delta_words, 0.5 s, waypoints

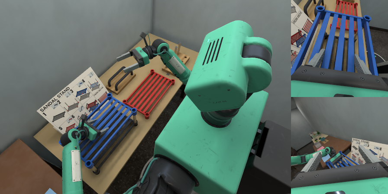R -112 573 601, -89 15 -42, -38 24 89, 110. L -261 888 428, 44 64 63, 82 1 -58, 84. Base. Camera 1074, 0 82 58, 100 0 0

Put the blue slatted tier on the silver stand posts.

R right 24 down 27 away 31 cw 4 tipright 2 close 50 L up 7 near 1 tipaway 0 open 15 B500500500
